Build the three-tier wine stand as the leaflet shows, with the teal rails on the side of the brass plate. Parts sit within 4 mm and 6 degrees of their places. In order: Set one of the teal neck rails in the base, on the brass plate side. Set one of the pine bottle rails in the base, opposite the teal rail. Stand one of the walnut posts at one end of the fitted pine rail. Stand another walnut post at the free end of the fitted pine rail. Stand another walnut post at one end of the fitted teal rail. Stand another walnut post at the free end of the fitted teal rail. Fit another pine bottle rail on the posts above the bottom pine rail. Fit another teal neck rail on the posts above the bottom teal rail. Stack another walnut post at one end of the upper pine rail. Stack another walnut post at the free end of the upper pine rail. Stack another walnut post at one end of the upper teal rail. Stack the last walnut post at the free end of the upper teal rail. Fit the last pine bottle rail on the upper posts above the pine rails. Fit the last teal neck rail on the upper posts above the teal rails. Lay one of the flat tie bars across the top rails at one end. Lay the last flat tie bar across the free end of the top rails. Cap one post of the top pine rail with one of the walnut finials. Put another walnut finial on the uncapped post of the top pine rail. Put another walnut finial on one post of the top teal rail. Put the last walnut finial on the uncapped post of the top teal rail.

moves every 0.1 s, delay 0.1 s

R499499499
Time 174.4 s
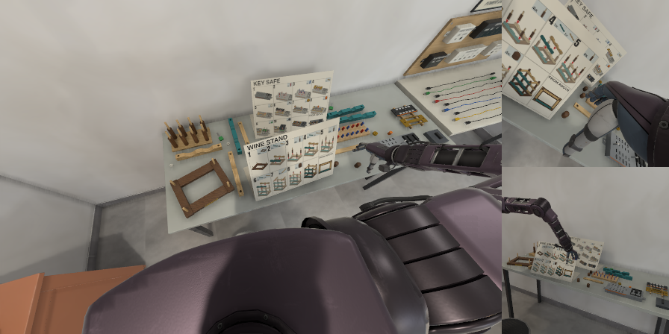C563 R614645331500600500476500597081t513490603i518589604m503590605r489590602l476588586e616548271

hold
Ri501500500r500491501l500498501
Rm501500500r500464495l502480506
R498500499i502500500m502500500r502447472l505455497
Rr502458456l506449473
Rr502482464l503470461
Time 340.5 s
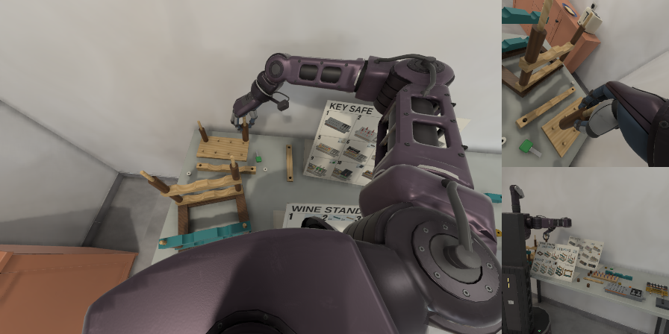C563 R500608341500600501403500475017t513525604i520554605m506555605r492535547l482535543e578553316

R503472471500479500500
R503472470500479500500
R503472468499478499500
R502472466499479499500e499485500
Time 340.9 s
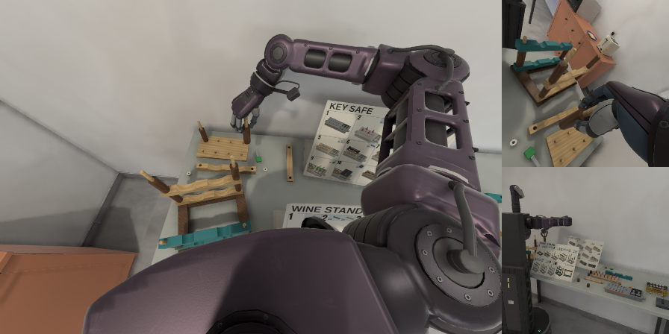C563 R502597331500600501414501450017t513525604i520554605m506555605r492535547l482535543e579550316

R502472464499479500500e499484500
R502472461500479500500e499478499
R501473458499478500500e497473499
R500476455499479499500e493473500
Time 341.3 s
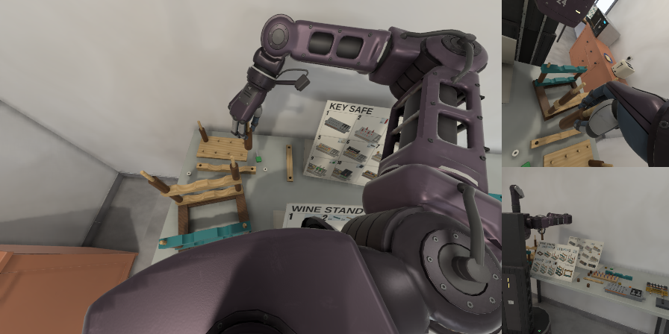C563 R503587317500600501431501428017t513525604i520554605m506555605r492535547l482535543e579544315

R499478454499479499500e492479501
R498483455499479500500e491485502
R498487456499479500500e487490504
R498492466500483500500
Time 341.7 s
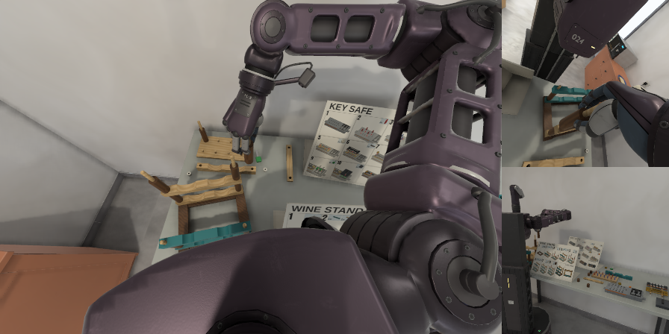C563 R503578301500600501454501411017t513525604i520554605m506555605r492535547l482535543e577535316

R498496481
R499498493499497500500
hold
hold
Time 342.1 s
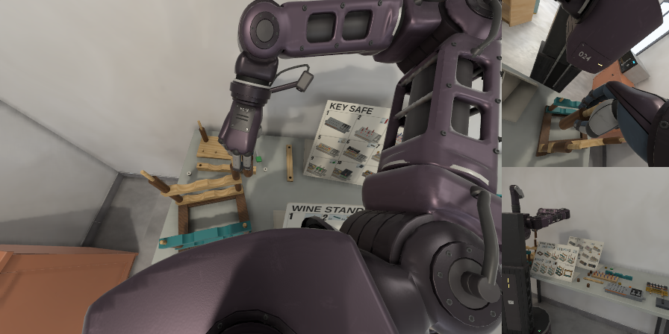C563 R503576292500600501468501405017t513525604i520554605m506555605r492535547l482535543e574533317

hold
hold
R498501499
R497501499
hold
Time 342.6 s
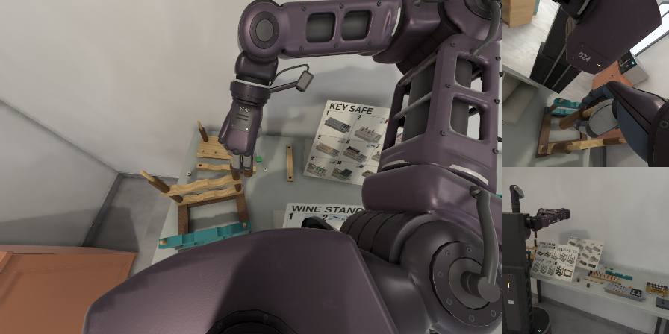C563 R503576292500600500468500405017t513525604i520554605m506555605r492535547l482535543e573533317

hold
hold
hold
R499499487500492500500
R498499476500484500500e485491504
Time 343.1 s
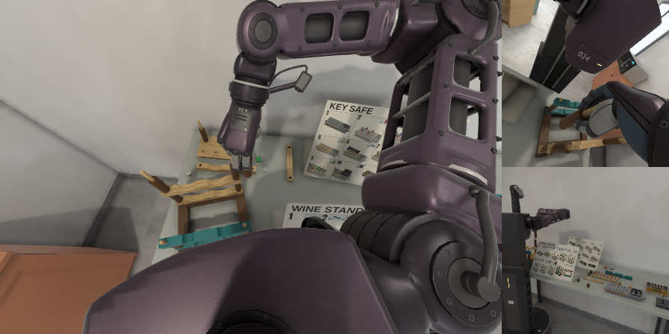C563 R503576292500600500468500405017t513525604i520554605m506555605r492535547l482535543e573533317

R497500470500479500500e478486505
R497502473500479500500e476488505
R497504476500479500500e476496507
R498506480500479500500e473494505
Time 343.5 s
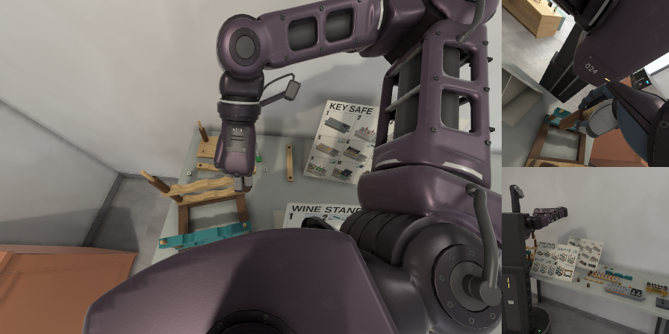C563 R502577282500600500494500400017t513525604i520554605m506555605r492535547l482535543e566530319

R498507481500479500500e473491504
R497507483500479500500e472491503
R497508483500479500500t503517495r500501500e471492502
R498509485500479500500e470491500
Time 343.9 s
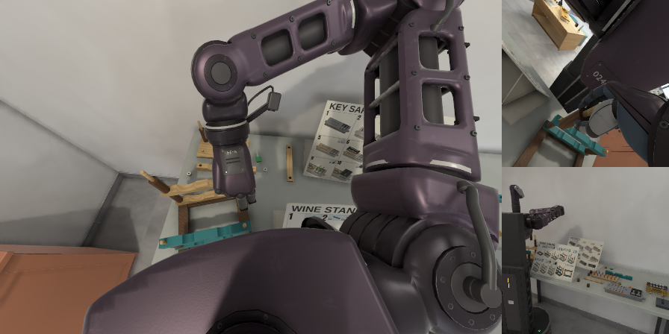C563 R502579275499600501522501402017t513525604i520554605m506555605r492535547l482535543e556527320

R498509486500479500500e469488498
R498509487500479500500e469488497
R498510487500479500500e468492497
R498510488500480500500e469493496
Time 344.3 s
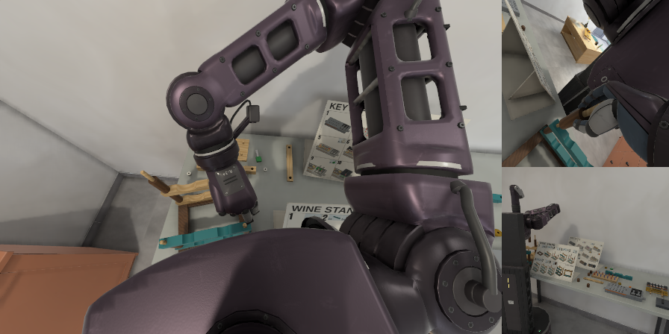C563 R501583270500600500548501412017t514525604i520555605m506554605r492536547l482535543e544523320

R498511489500480500500e468493494
R498512489500480500500e469497495
R498512490500481500500e471502496
R498511492500484500500
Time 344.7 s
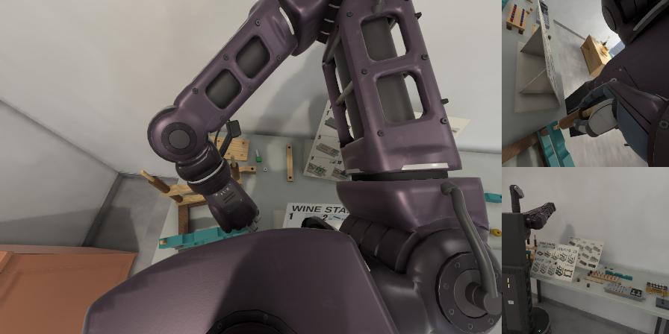C563 R501587266499600500570500428017t514525604i520555605m506554605r492536547l482535543e532520319

R499513495500489500500
R500514497500494500500
R500511498t500517494m499492497
R499507499
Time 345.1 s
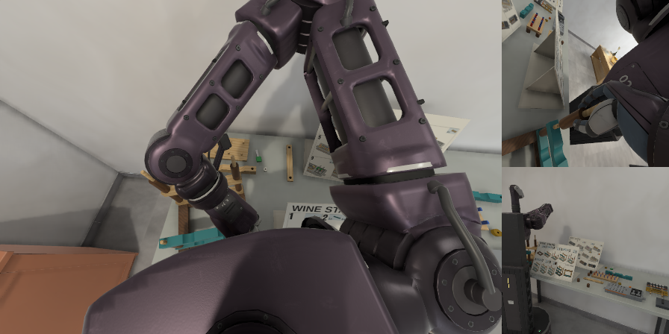C563 R501593264500600500579500438017t514525604i520555605m506554605r492536547l482535543e525523318

hold
hold
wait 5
R501500500
hold
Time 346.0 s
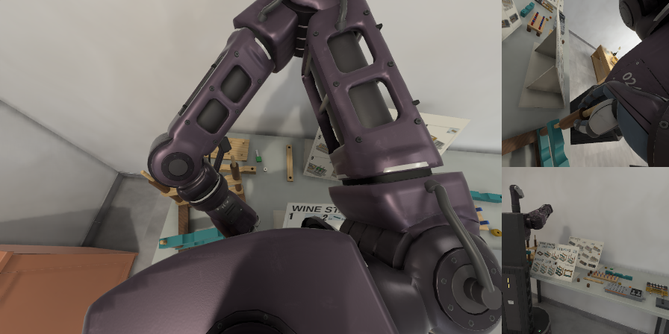C563 R501594264499600500579500438017t513525604i520555605m505554605r492536547l482535543e524525318

hold
hold
hold
R499506500501500499500
R500512500501500498500
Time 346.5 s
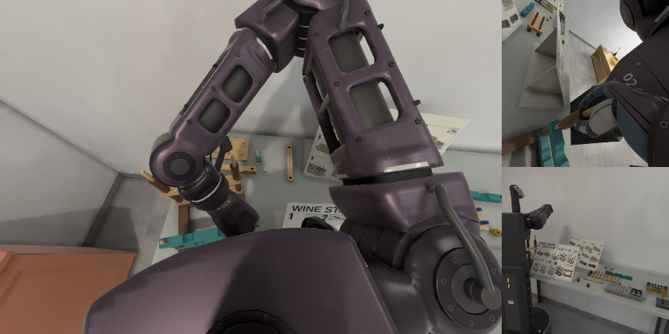C563 R501594265499600500579500438017t513525604i520555605m505554605r492536547l482535543e524525318

R500513500
R499510499e495504500
R499507499
R500505499
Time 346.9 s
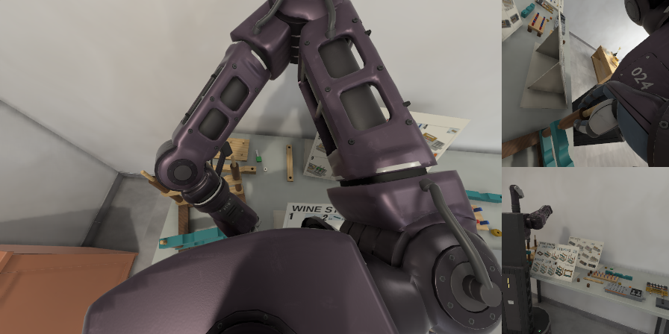C563 R501598265501600501579500438017t513525604i520555605m505554605r492536547l482535543e522527319

R500504499
R500505500
R499504500
R499504499
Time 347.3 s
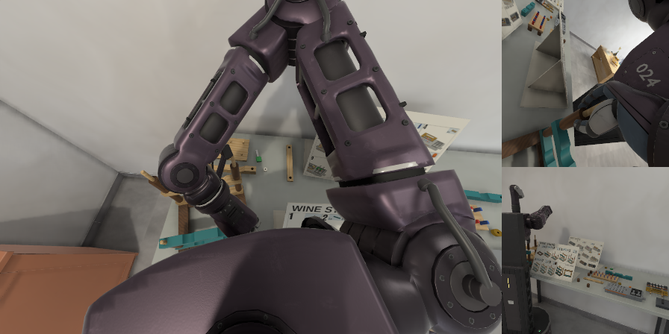C563 R501600265501600501579500438017t513525604i520555605m505554605r492536547l482535543e522528319

hold
hold
hold
R500505500
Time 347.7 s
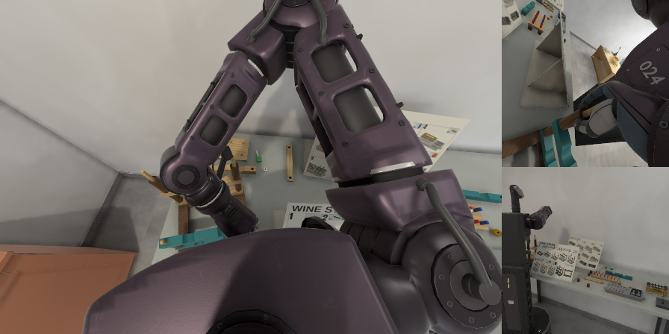C563 R501601265501600501579500438017t513525604i520555605m505554605r492536547l482535543e521529319

R500509500
R500509499
R499505499t500512496i499493498m500494498
Rt500504499i500497499m500498499
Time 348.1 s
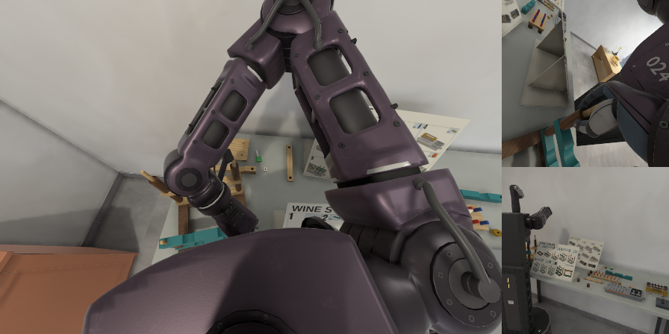C563 R501604265501600501579500438017t513525604i520555605m505554605r492536547l482535543e521531319

R500502500t500499500i500501500m500501500
R500502500t500497500i500504500m500503500
Rt500496500i500505500m500505500
Rt500491500i500509500m500509500r500500503l500499503
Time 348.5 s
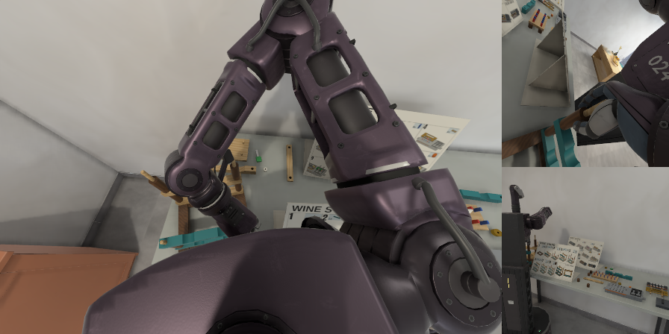C563 R501604265501600501579500438022t513522604i520557605m505557605r492536547l482535543e520531319

Ri500506500r500499503
Rt500495500r500498506l500498505
Rr500500503l500500503
Rr500500503l500500502
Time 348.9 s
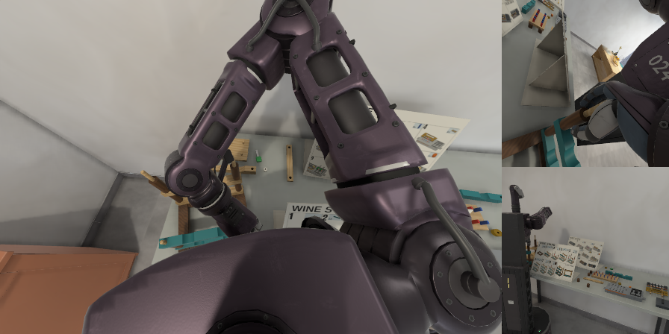C563 R501604265501600501579500438037t513514604i520564605m505565605r492534552l482533547e520532319

Rl501500501
Rr500500502l500500501
Rl500500501
Rr500500501l500500501
hold
Rr500499501
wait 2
R499493499
R499485499l501499501e503489498
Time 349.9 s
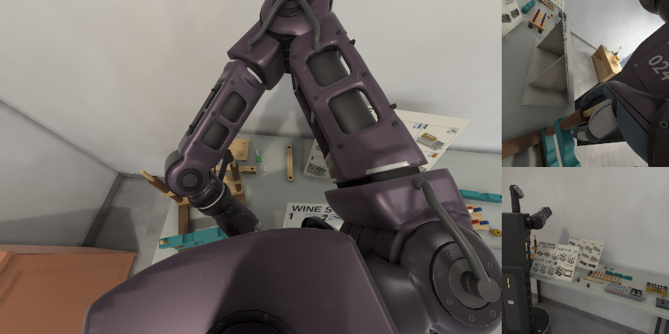C563 R501604265501600501579500438038t513514604i520564605m505565605r492534555l482533549e520531319

R499472499e507480496
R499463499e511475495
R499457501500504499500e518468494
R498456503500509499500e522462490
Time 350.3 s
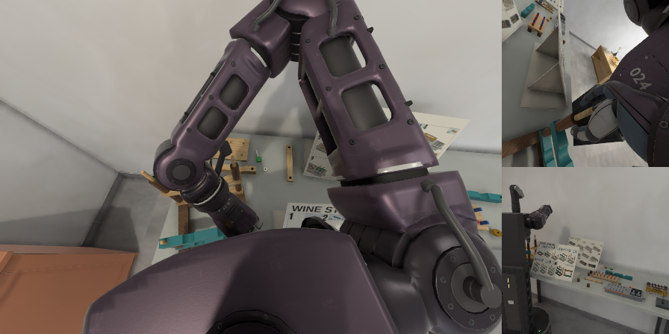C563 R501595265501600501579500438038t513514604i520564605m505565605r492534556l482532550e523525318

R496463506500515500500e526468491
R494472508500519500500e527479495
R494480510500521500500e526489498
R493483512500521500500e524492499
